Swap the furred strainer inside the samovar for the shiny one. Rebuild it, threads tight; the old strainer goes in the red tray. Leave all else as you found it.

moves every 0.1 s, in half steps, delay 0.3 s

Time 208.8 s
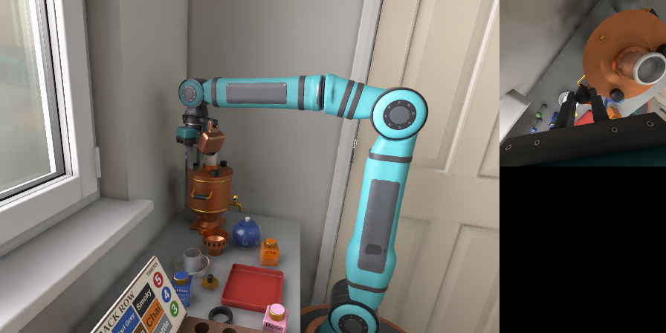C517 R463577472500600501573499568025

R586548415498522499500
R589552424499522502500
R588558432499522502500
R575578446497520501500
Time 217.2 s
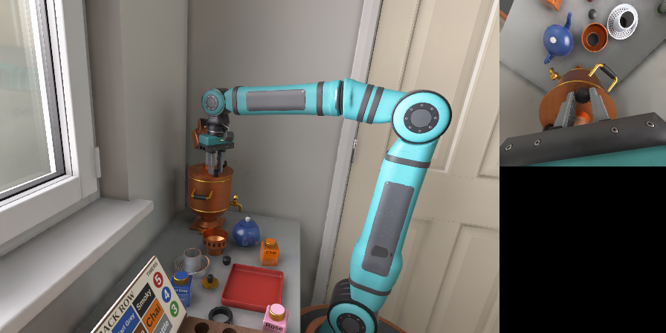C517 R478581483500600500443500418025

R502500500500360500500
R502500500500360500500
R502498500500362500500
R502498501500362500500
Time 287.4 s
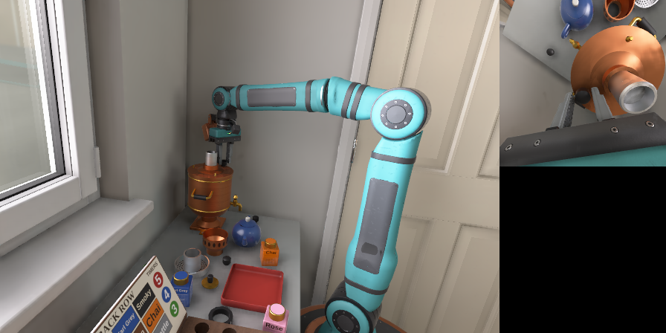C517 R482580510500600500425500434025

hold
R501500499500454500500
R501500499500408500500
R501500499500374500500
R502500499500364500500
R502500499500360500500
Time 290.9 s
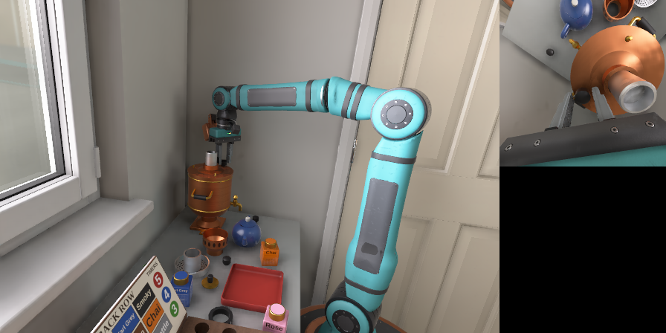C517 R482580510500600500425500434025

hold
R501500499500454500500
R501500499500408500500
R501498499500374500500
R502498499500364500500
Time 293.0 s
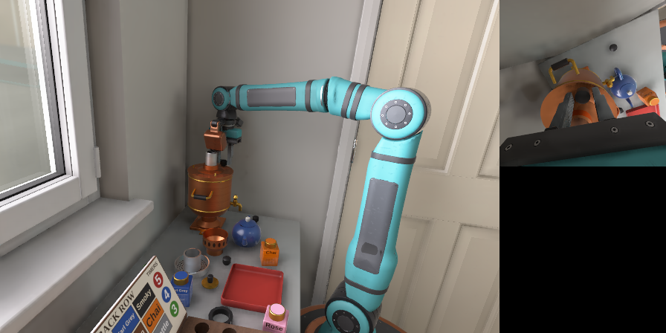C517 R482580510500600500592500461034

R501498499501638501500
R501498498500638500500
R503498499500638500500
R502498498500638500500
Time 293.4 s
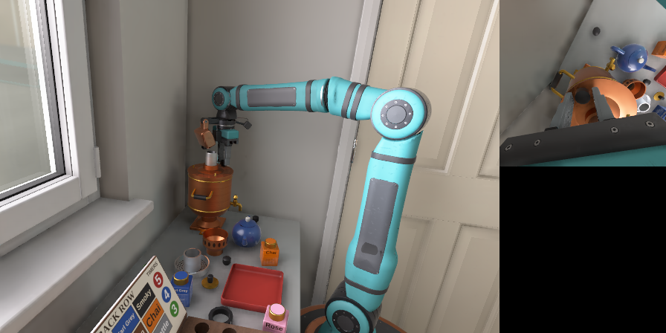C517 R482580510500600500539500408034

R502496498500638500500
R501496498500630502500
R502498499501592502500
R502498499
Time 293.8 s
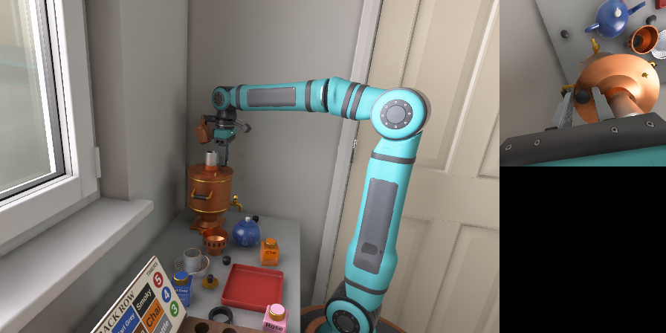C517 R482580510500600500457500409034

R501498499500516500500
R501498499500502500466
hold
hold
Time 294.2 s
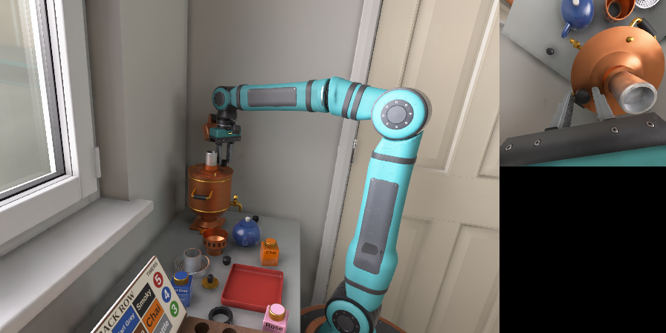C517 R482580510500600500425500434034

hold
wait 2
R501500499500454500500
R501498499501408499500
R501498499501374499500
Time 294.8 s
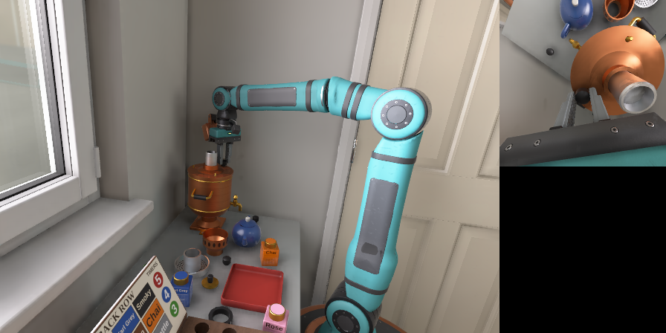C517 R482580510500600500425500434025

R502498499500364500500
R502498499500362500500
R502498500500362500500
R502498498502362500500
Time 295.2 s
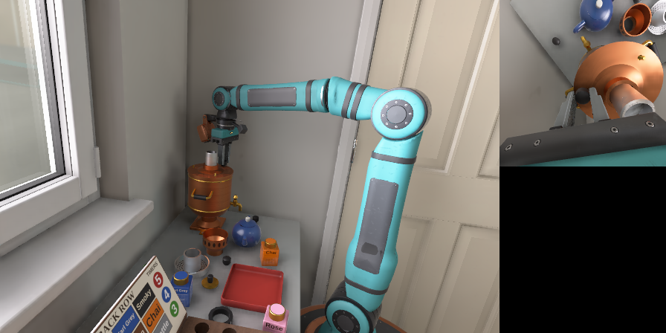C517 R482580510500600500469500405025

R500498498502362500500
R501498498500362500500
R501498498500370500500
R501498499500408500500
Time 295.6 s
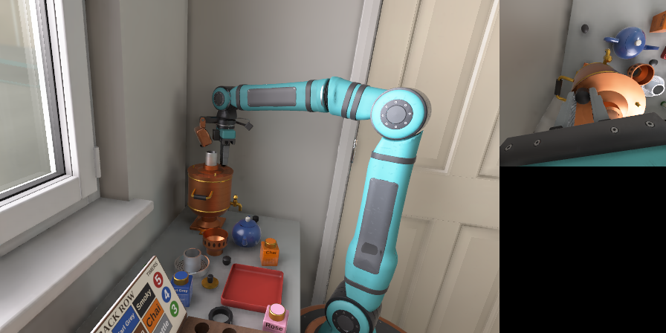C517 R482580511500600500559500419025

R501498497500452500510
R501498497500484500509
R501498497500504500500
R502498499500548500500
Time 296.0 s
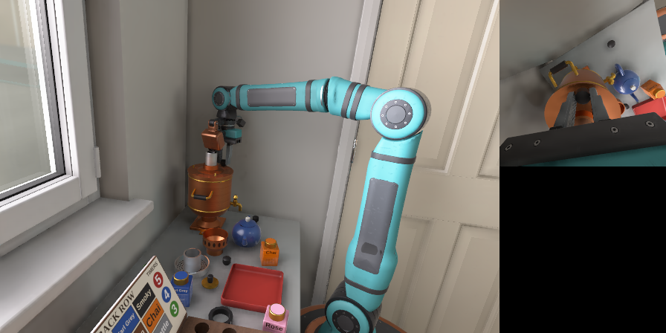C517 R482580511500600500594500465028

R502498499500592500500
R502498499500624500500
R502498499500634500500
R501498499501638501500
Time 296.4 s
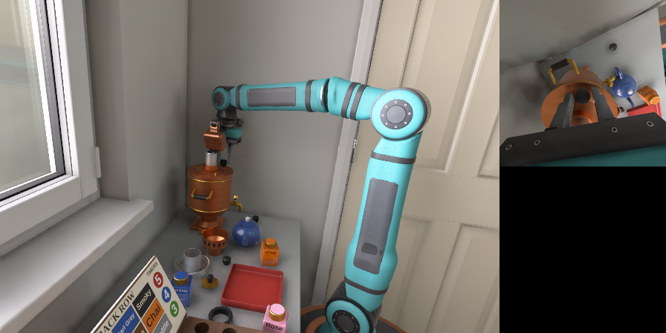C517 R482580510500600500585500447034

R501496498502638501500
R503496499502638501500
R502496498500638500500
R502498500500638500500
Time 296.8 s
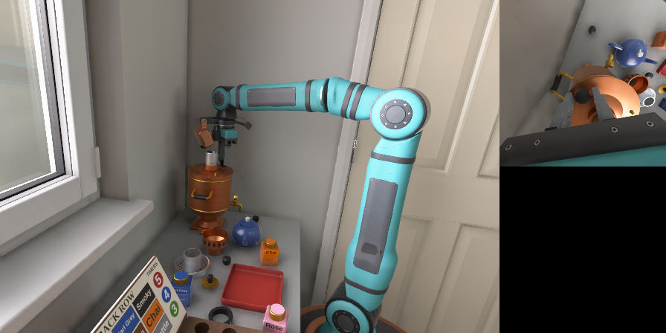C517 R482580510500600500529500404034

R502498500500630500500
R502498499500592500500
hold
hold
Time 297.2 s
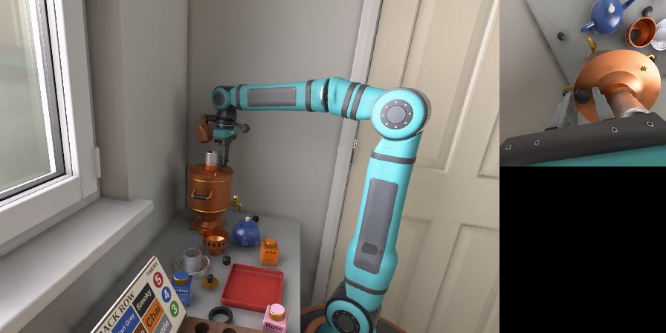C517 R482580510500600500448500414034

R501498499501502501466
hold
hold
R501498499500500500500
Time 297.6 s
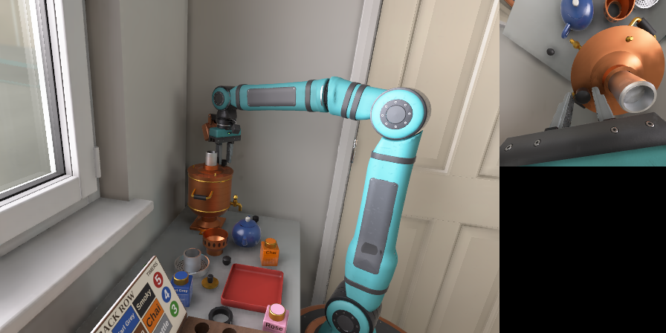C517 R482580510500600500425500434034

hold
hold
R501498499500454500500
R501498499500408500500
R501498499500374500500
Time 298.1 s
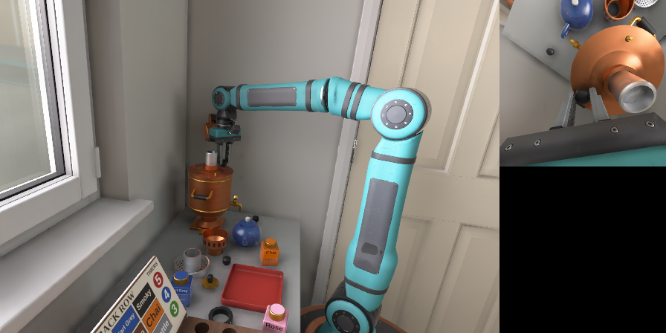C517 R482580510500600500426500433025

R502498499500364500500
R502498499500362500500
R502498498500362500500
R502498498500362500500
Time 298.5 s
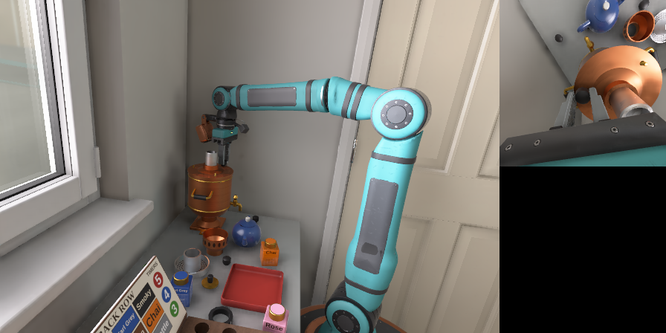C517 R482580510500600500479500402025

R502498498500362500500
R501498498500362500500
R501498498500370500500
R501498499500408500500
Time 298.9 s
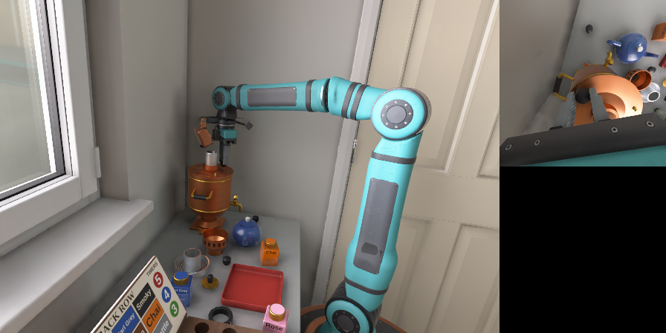C517 R482580510500600500567500425025

R502498499500452500510
hold
hold
hold
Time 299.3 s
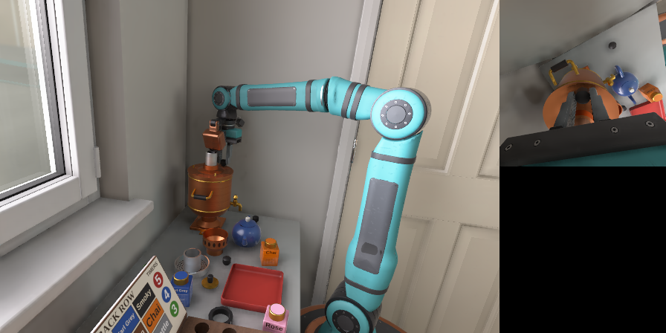C517 R482580510500600500594500467028

R501498497500506500500
R501498497500538500500
R501498497500574500500
R502498499500602500500
R502498499500612500500
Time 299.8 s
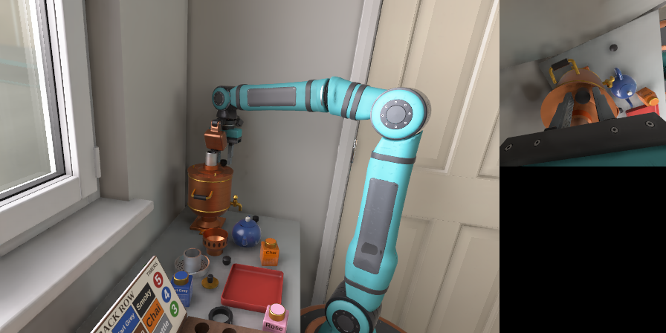C517 R482580510500600500593500462035

R502498499500614500500
R501496498502612501500
R503496499502612501500
R503496499500606500500
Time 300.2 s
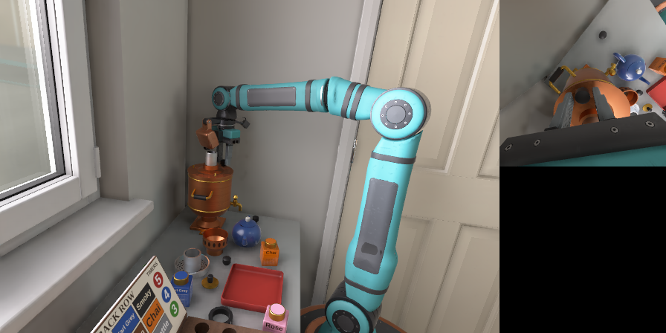C517 R482580510500600500552500414035

R502498498500576500500
hold
hold
R502498500500502500465
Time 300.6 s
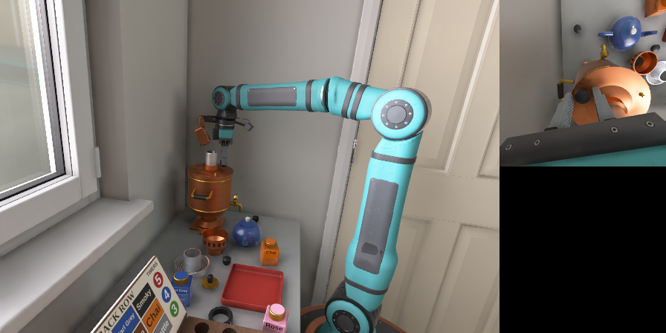C517 R482580510500600500497500400035

hold
R502500500
hold
hold
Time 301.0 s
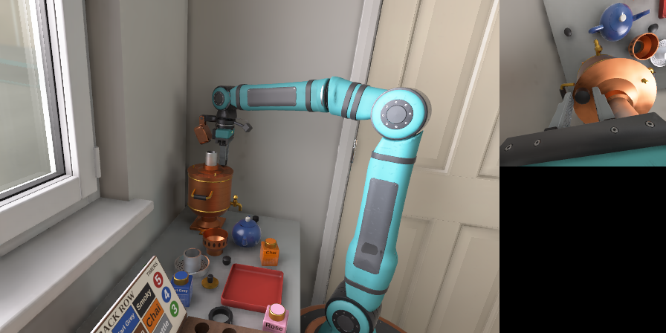C517 R482580510500600500487500401025

hold
R502500498500454500500
R502500498500408500500
R502500498500374500500
R500500498500364500500
R501500498500362500500
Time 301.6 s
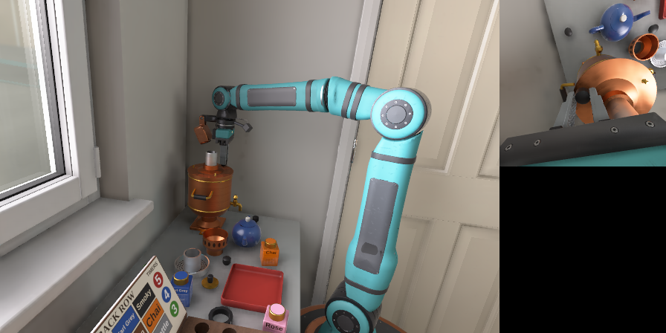C517 R482580510500600500500500400025

R501498498500368500500
R501494498500394500500
R502490499500428500500
R502488499500462500500
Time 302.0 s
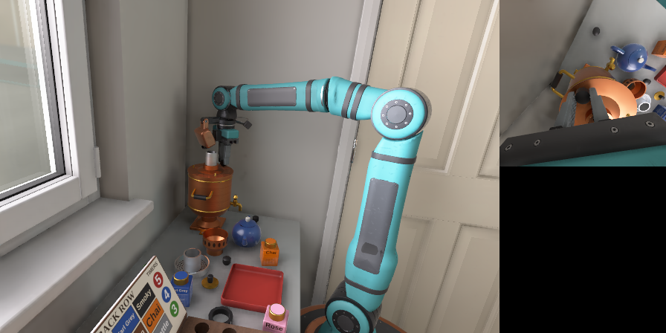C517 R482580510500600500572500431025

hold
hold
hold
hold
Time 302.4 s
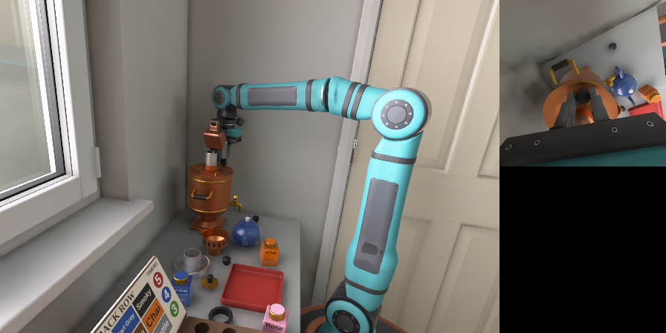C517 R482579510500600500594500466025

R501476497
R505456496500498500500
R516446486500494500500
R531456474500488500500
R553482457500480500500
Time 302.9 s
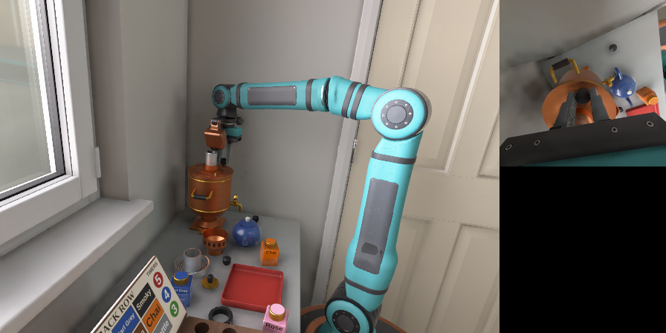C517 R482576510500600500594500467025

R572510442500474500500
R584538431500466500500
R589554426500462500500
R587566430500458500500
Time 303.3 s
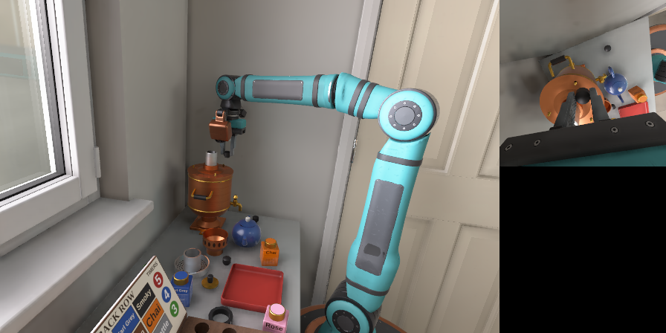C517 R488571506500600500597500475025

R583568432500456498500
R577570436500456498500
R575568437500456498500
R573570440500456500500
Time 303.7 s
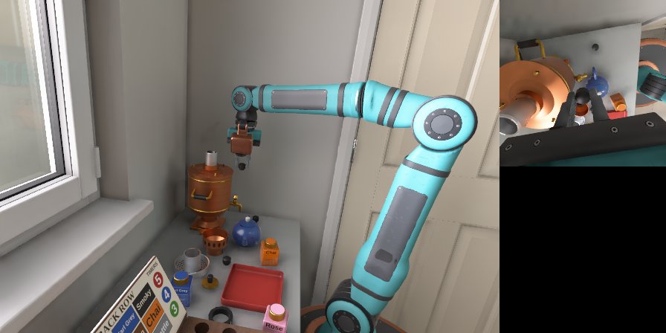C517 R503581493499600501600501498025

R574572440500454500500
R573576440498454500500
R572582442498456499500
R566590446500456500500
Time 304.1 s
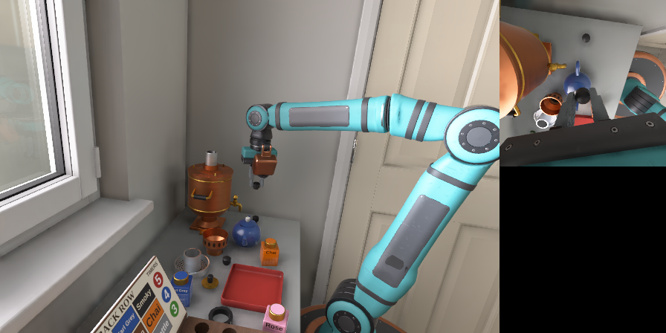C517 R516594482500600501597500525025

R561600449500458500500
R550610459500462500500
R538616470500468500500
R523608482500478500500
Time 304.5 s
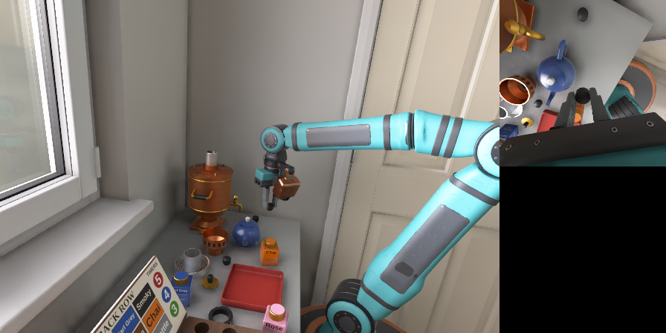C517 R529611472500600500585500553025

R510590490500486500500
R503566497
R501544498
R500524500500498500500
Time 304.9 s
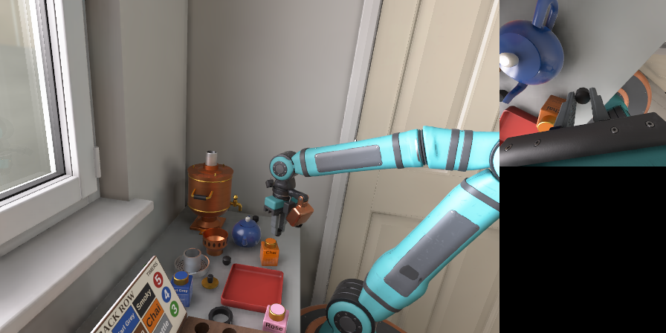C517 R534628468500600500576500565025

hold
hold
hold
R500498500
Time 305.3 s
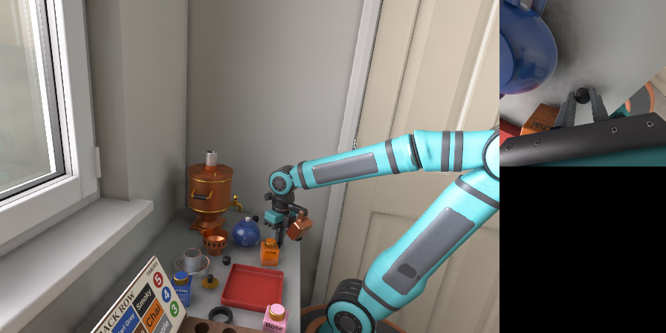C517 R534636467500600500574500567025

hold
hold
hold
R501498499500500500510
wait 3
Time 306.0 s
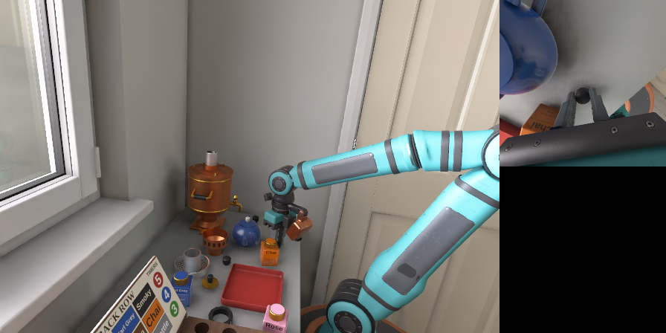C517 R534636468500600500574500567035

R500490500
R500464500500502500500
R494434503
R482404511500506500500
R466388518500508500500
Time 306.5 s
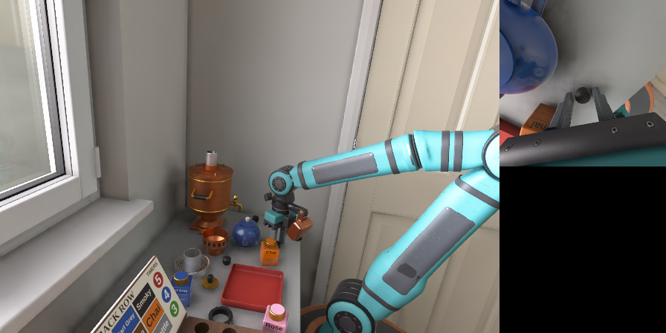C517 R534635467500600500574500567035

R449384524500512500500
R438388529500514500500
R429392535500516500500
R425396537500516500535
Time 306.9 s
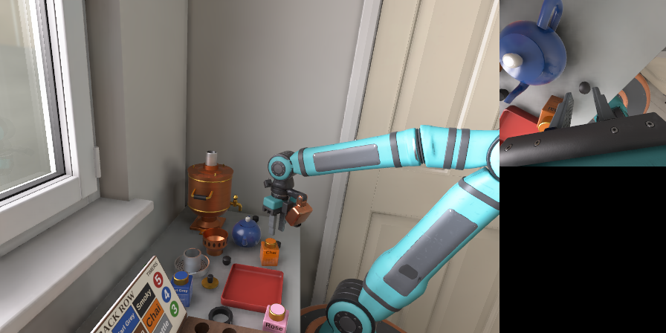C517 R529616470500600500577500564035

R421398538500518500500
R421398539500518500500
R418400539500520500500
R418400540500520500500
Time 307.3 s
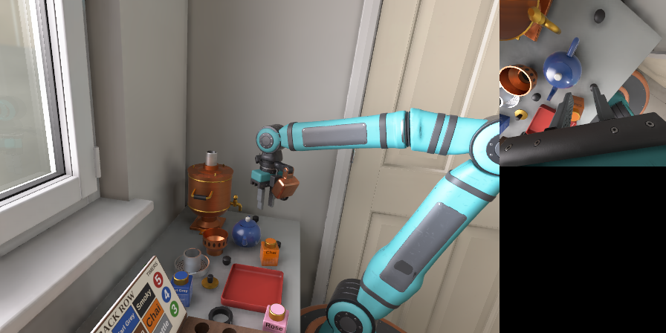C517 R518600475500600500582500557047

R417402539500520500500
R416404541500518500500
R416404540501518503500
R413406543501516503500
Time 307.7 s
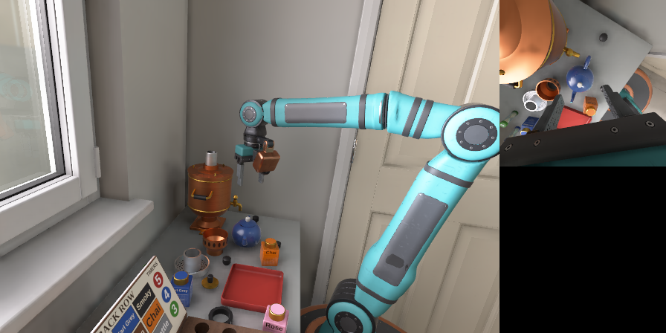C517 R504583482500600500588500547070

R411410543500516500500
R410420545500514500500
R412440543500512500500
R427468537502510501500
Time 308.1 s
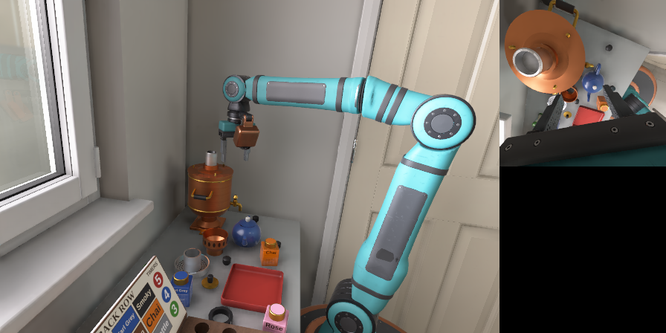C517 R489566490500600500593500537070

R449504525
R470528513499504502500
R488524505499502502500
hold
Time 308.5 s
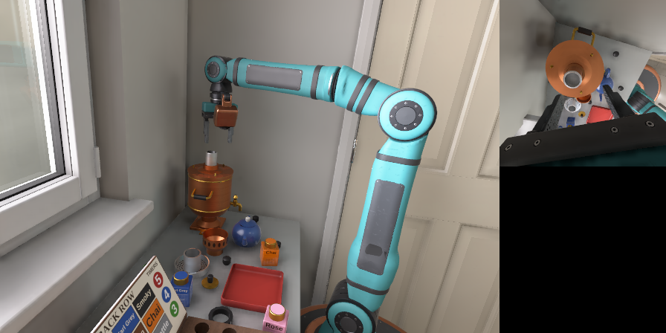C517 R475557497500600500595499531070

R500502500
hold
hold
R500518500
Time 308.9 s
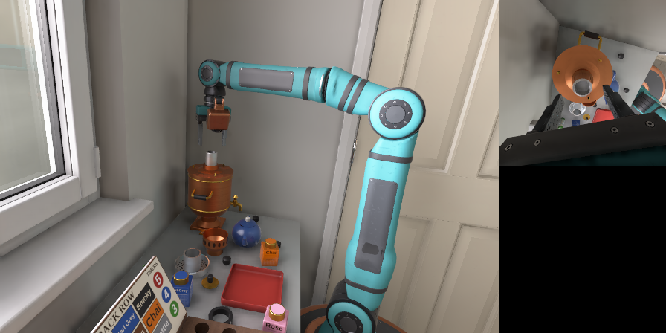C517 R472561498500600500596500529070

R500540500
R500562500
R502570501
R502568501
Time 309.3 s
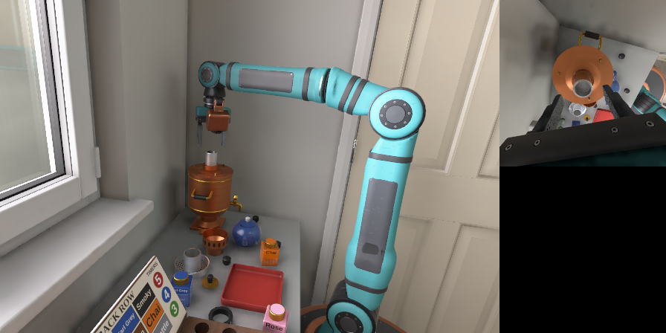C517 R472564498500600500596500529070

R502560501
R502546499
R502532499
R502516499
